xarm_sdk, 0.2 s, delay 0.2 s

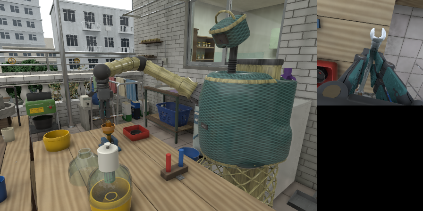R 691 -231 91, 0 0 -100, 7 -100 0, 14. Camera 776 768 390, -36 -90 -25, -93 37 0
arm.set_servo_cartesian([691.2, -231.2, 91.0, -179.8, -0.2, 4.0])
arm.set_gripper_position(106)

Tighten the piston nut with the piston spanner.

arm.set_servo_cartesian([687.0, -202.9, 170.1, -180.0, 0.1, 9.3])
arm.set_gripper_position(0)
